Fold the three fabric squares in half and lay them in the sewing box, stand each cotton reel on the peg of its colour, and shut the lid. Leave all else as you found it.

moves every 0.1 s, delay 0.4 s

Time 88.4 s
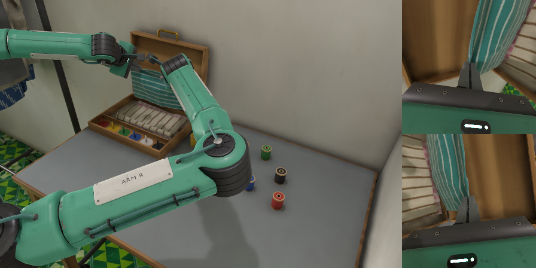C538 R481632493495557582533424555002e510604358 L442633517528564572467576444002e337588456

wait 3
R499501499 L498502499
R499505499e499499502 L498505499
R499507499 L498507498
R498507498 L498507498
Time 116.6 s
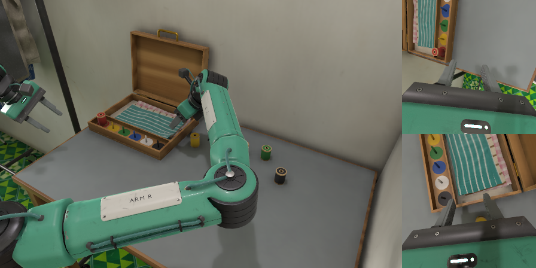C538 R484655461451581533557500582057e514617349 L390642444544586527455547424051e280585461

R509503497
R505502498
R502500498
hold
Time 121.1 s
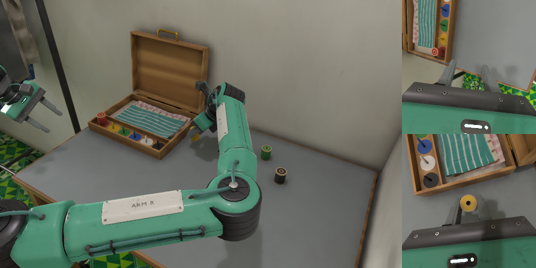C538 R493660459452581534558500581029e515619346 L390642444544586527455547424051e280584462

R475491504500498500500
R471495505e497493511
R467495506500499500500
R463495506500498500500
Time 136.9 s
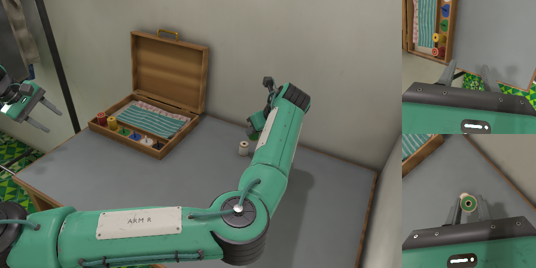C538 R537651446471581551587500549030e516618333 L390642444544586527455547424051e280585461

R463497506501494500500
R462497506500494500500e500497506
R460498507500494500500e499494507
R459498508500494500500
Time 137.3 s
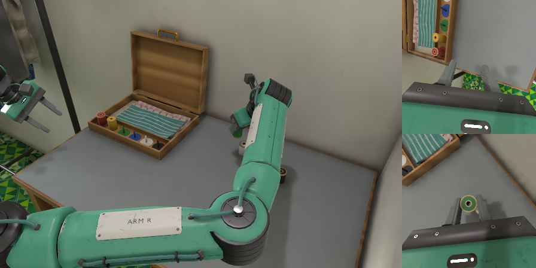C538 R523650449467581548582500557030e516618333 L390642444544586527455547424051e280585461

R459498508500494500500
R459497507500494500500
R461499506500494501500
R461499507500493501500
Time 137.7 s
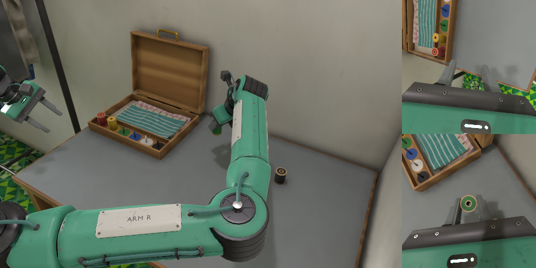C538 R507650452463581545577500564030e516616335 L390642444544586527455547424051e280586461

R462499506500494500500
R462498505500495500500
R463498504500495500500
R463499504500495500500e498495514
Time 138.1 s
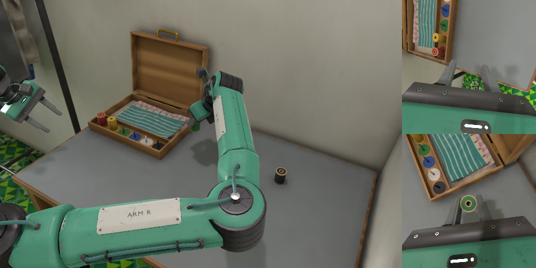C538 R490649455458581541571500571030e515616339 L390642444544586527455547424051e280585461

R463500504500495500500e498495514
R463500503501495500500e497494515
R464501503500496500500e497497515
R466500504500496500500
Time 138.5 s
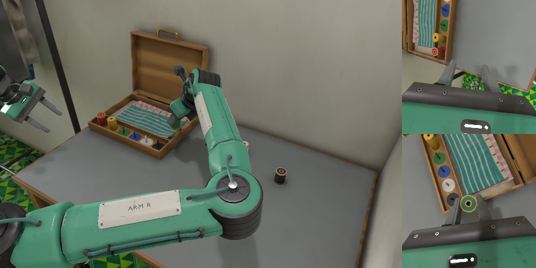C538 R474649457455581538565500576030e515615345 L390642444544586527455547424051e280585461

R468501505500496500500
R469501505500496500500
R471501505500496500500
R473501506501496500500
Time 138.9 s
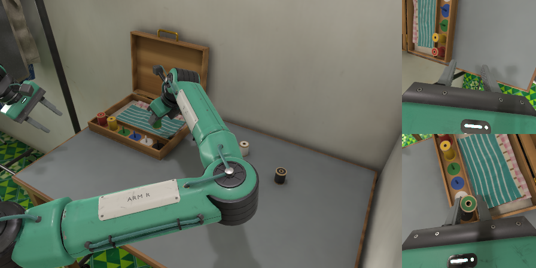C538 R459650459453581535560500580030e513613351 L390642444544586527455547424051e280585462

R476501507501496500500
R478501507500497500500e493495519
R480502508500497500500
R481502508
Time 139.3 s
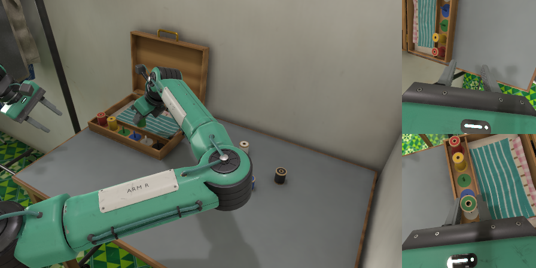C538 R447651462451581532555500584030e511612359 L390642444544586527455547424051e280585462

R484503507500499500500
R486504507
R488506506
R490506505
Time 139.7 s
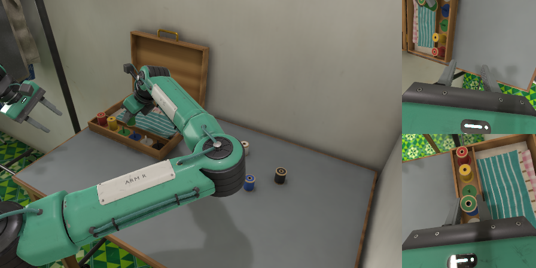C538 R438652465449581530551500586030e509611366 L390642444544586527455547424051e280585461

R491505504
R493504503
R495502502
R497500501
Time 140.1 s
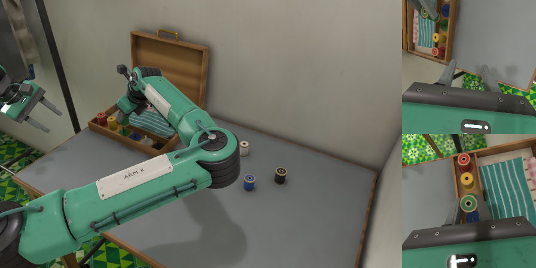C538 R433655468449581530551500586030e507611371 L390642444544586527455547424051e280585461

R498500500
hold
R499499499
hold
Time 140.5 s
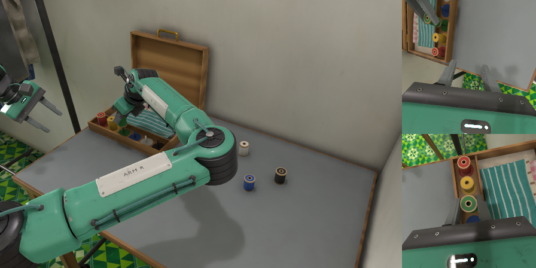C538 R431657470449581530551500586030e506612373 L390642444544586527455547424051e280585461

hold
R500501499
R500503499
R499506499
R499507499
R499508499
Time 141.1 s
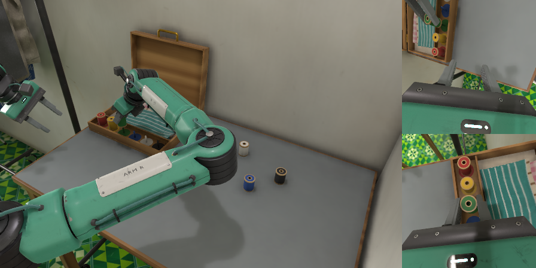C538 R431657470449581530551500586030e506612373 L390642444544586527455547424051e280585461

R500509499
R500509499
R499508499
R499506499
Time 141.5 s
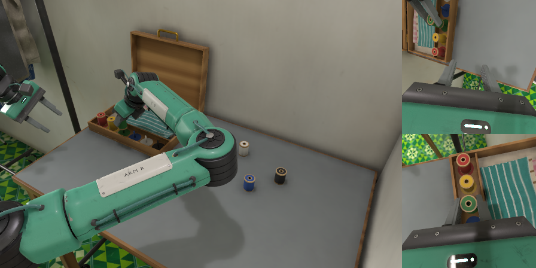C538 R431660470449581530551500586030e506613373 L390642444544586527455547424051e280585461

R499504500
R499502500
hold
hold
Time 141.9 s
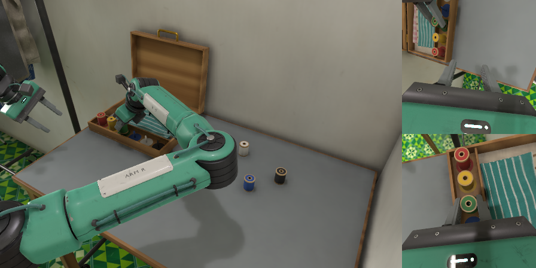C538 R431664469449581530551500586030e507615373 L390642444544586527455547424051e280585461

hold
R499499499500500500510
hold
hold
hold
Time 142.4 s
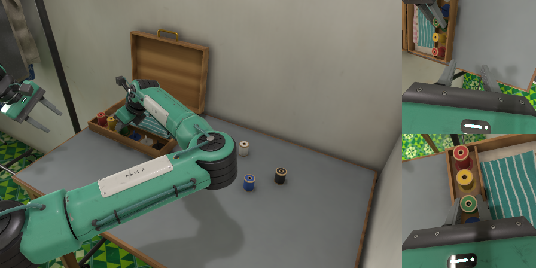C538 R431665470449581530551500586030e507615373 L390642444544586527455547424051e280585461

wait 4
R500499499
hold
hold
hold
R499497499
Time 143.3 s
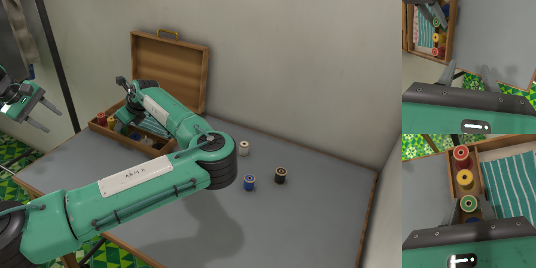C538 R431665470449581530551500586040e507616373 L390642444544586527455547424051e280585461

R500494498
R501490498e500495499
R502487498e500492498
R503485497
R504485496
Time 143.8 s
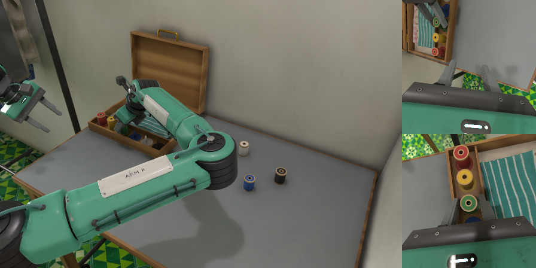C538 R431664469449581530551500586040e507615372 L390642444544586527455547424051e280585461

R506488495
R509490493500499500503
R512491491500498500500
R515492490
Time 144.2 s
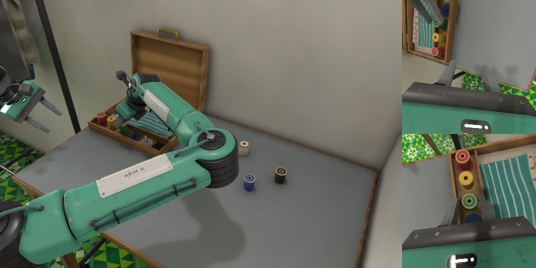C538 R433659468449581530551500586040e507612371 L390642444544586527455547424051e280585461

R519493488500498500500
R521492486500498500505
R525493484
R528493482500498500503
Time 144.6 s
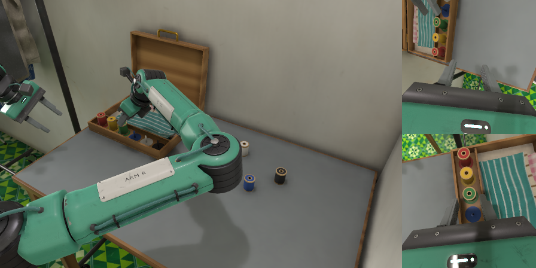C538 R438655465449581529550500587043e509612366 L390642444544586527455547424051e280585461

R532494479
R535494478500498499503e506501474
R537494477500498499500
R537495477500498500500
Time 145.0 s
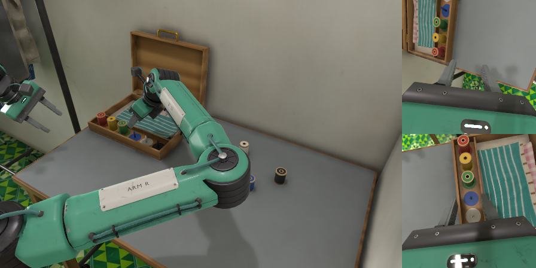C538 R449652459448581528547500588051e512614356 L390642444544586527455547424051e280585461

R538497476499498500500
R538497476499497500500
R536497477
R535499478500498500503
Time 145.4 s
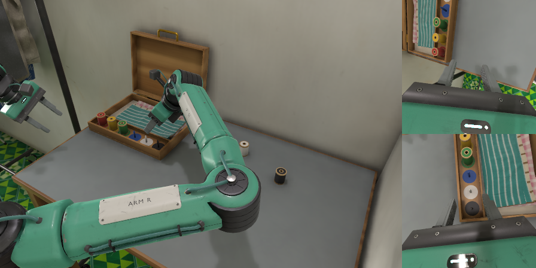C538 R465650449447581527545500589054e515616344 L390642444544586527455547424051e280585461

R534499479500498499500e501502483
R533500479500498499500e500500485
R532501479500498500500
R531502480500498500500
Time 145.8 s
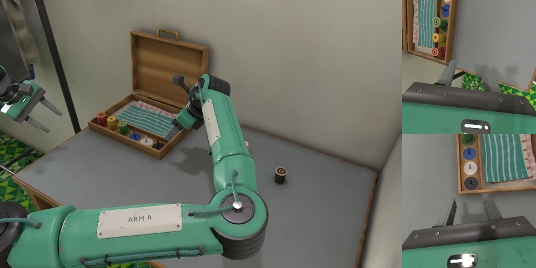C538 R482650439446581525542500591054e516619333 L390642444544586527455547424051e280585461

R531502481500498500500
R530504480499498500500
R529504481499498499500
R528504482500498499500
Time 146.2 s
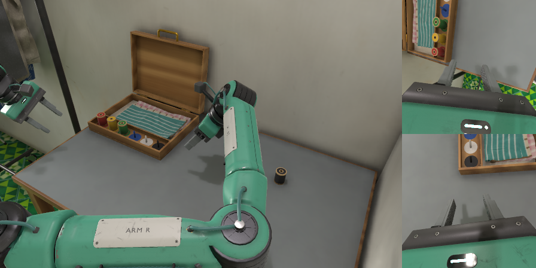C538 R497650431446581523539500592057e516620326 L390642444544586527455547424051e280585461

R527504483
R526505483500498500500
R524505485
R522505486500499500500
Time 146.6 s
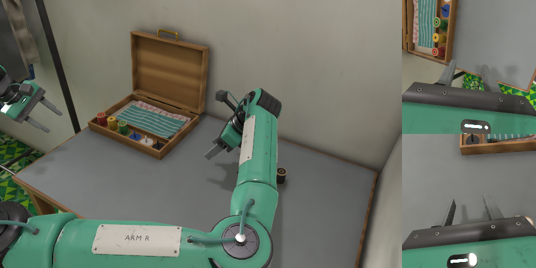C538 R510652423445581521536500593057e516621321 L390642444544586527455547424051e280585461

R520505486500499499500
R518505487500499499500
R516504489500499500500
R514503491500499500500
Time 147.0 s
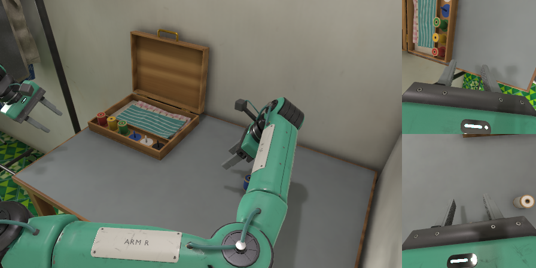C538 R521655416444580520534500594057e515622319 L390642444544586527455547424051e280585461

R511502493
R509502493499499500500
R506501495
R504501497
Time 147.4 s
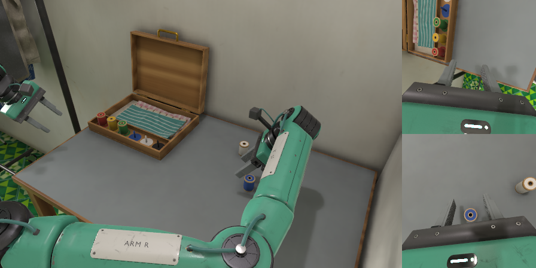C538 R529658411444581520533500594057e515623318 L390642444544586527455547424051e280585462

hold
hold
hold
hold
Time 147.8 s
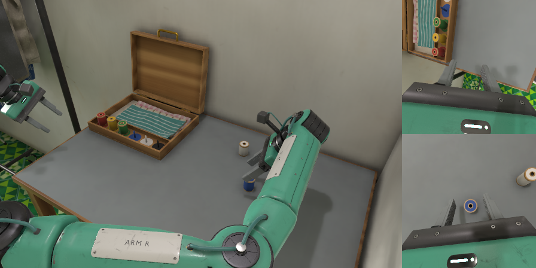C538 R533659409444581519532501595057e515623319 L390642444544586527455547424051e280585462

hold
R499498499
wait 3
R498502500e499498501
R498506500501500499496e500497501
R499509499
R499512499500500500500
